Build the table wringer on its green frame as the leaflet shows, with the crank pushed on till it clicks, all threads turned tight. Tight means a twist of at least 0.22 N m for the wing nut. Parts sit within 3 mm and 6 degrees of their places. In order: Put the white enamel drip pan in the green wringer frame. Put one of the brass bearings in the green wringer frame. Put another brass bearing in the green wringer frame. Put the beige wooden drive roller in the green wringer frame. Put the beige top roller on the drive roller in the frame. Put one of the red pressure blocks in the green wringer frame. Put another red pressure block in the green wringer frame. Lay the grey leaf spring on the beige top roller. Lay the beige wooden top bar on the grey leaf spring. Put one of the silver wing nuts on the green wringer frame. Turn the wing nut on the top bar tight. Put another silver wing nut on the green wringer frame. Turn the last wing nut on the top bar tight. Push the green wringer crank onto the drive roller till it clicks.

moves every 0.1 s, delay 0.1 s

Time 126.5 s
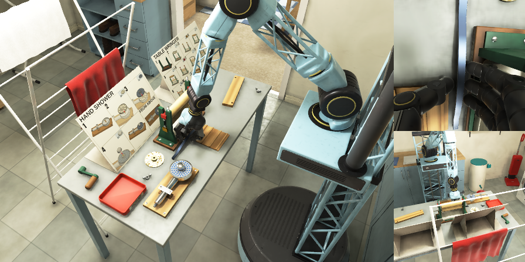C547 R490780507483598510415480550015t500479676i530519678m500518678r470518678e533602487

Rt500505500i500495500m500495500r500495500
Rt500501500i500495500m500499500r500499500
Rt500504498i500499499m500498499r500498499
Rt500510496i500497498m500496498r500496498
Rt500515494i500494497m500493497r500493497
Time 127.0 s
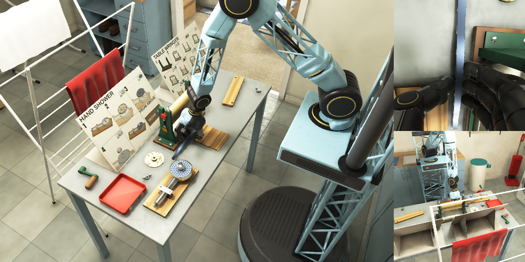C547 R490780507483598510415480550009t500482677i530514679m500514679r470514678e533601487

Rt500515493i500493497m500492497r500493497
Ri500492497r500492497
Rt500514494
hold
hold
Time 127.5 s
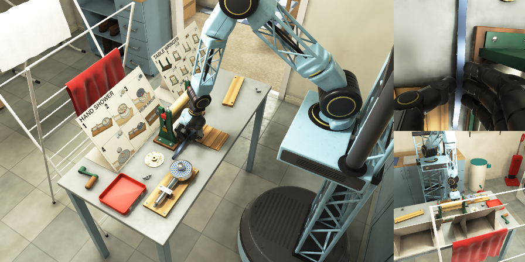C547 R490780507483598510415480549007t500484675i530514678m500514678r470514678e533602487

R502489499
R504476498
R503464499
R501457500499500499500
R500452500e544469528
